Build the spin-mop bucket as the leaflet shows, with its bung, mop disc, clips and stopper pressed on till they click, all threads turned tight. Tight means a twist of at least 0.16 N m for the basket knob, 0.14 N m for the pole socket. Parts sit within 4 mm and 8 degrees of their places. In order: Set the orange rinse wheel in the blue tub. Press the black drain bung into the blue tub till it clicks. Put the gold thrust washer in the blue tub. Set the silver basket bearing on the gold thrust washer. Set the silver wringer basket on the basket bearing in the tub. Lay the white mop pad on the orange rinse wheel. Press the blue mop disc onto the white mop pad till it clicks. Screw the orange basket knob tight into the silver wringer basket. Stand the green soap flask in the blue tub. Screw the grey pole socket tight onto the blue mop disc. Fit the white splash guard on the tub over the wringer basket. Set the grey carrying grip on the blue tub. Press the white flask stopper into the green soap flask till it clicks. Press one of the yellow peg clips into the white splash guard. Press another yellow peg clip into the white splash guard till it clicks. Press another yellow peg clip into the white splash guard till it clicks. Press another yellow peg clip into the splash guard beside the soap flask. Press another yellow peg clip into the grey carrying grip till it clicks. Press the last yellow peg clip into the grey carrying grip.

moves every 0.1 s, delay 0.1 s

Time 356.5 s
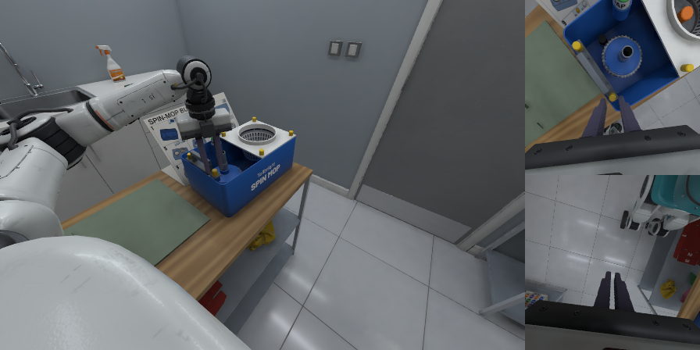C540 R599566249499600501414498551008e622521180 L463586365500600500591500541028e406542323 E534540

Re500501501 L501453500e510477507
L500456500e507470503
L500466500e503471500
L500477500e502478499
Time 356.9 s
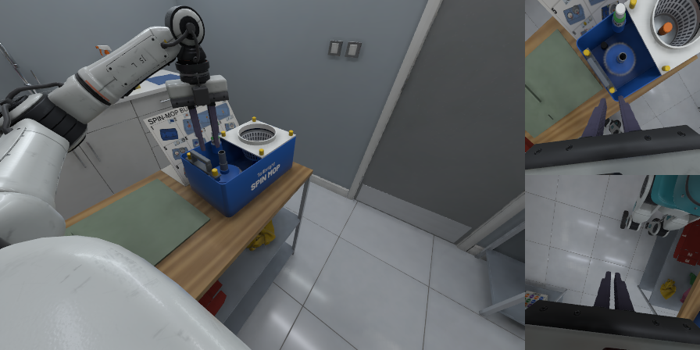C540 R599566249499600501414498551008e622521180 L463567365500600500591500541028e409530325 E534540

L500487500e503486500
Le500494499
L500499500
hold
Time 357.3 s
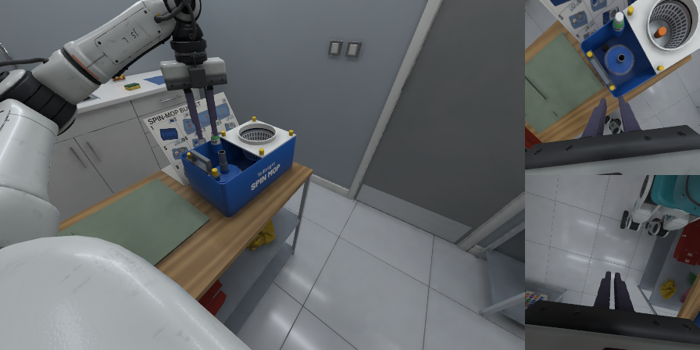C540 R599566249499600501414498551008e622521180 L463562365500600500591500541028e409527325 E534540

hold
hold
hold
hold
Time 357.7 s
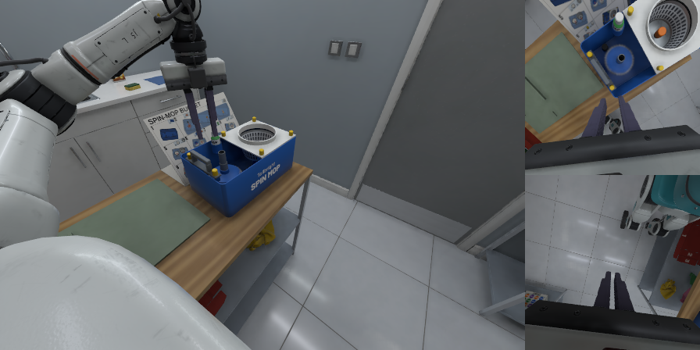C540 R599566249499600501414498551008e622521180 L463562365500600500591500541028e409527325 E534540

hold
hold
hold
hold
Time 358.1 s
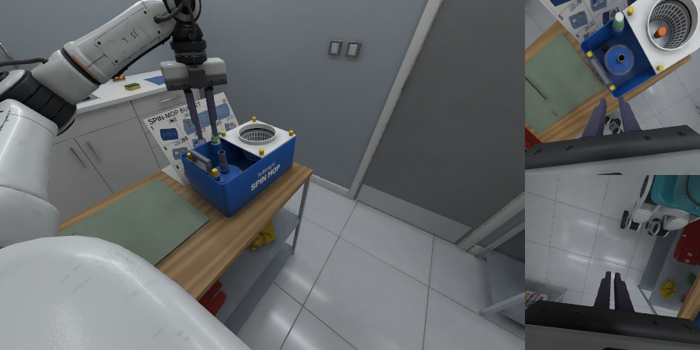C540 R599566249499600501414498551008e622521180 L463562365500600500591500541028e409527325 E534540

done
